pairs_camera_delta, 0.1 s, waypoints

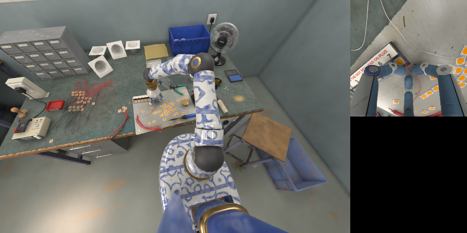R -145 -114 879, 0 49 87, 55 73 -41, 13, tips 0 -14 133, 13 7 133, -13 8 132. Base. Camera 1481, 0 -49 -87

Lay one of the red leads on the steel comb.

position x=-8 y=-3 z=-6 rotation rx=-0.2 ry=-6.8 rz=-2.0 grip=+1 thumb thumb_x=+0 thumb_y=+0 thumb_z=+0 index index_x=+0 index_y=+0 index_z=+0 middle middle_x=+0 middle_y=+0 middle_z=+0 | base forward=+0 left=+0 turn_left=+0.0
